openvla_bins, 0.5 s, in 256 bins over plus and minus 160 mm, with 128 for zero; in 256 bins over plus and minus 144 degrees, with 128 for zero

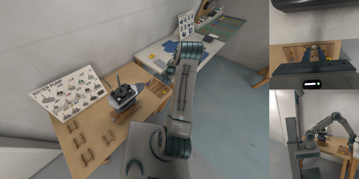R 305 -76 905, 0 58 82, 68 60 -42, 24. Base. Head 9 55. Camera 740, 0 -58 -82

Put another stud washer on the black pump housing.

128 141 145 128 128 128 56 128 128 128 128 128
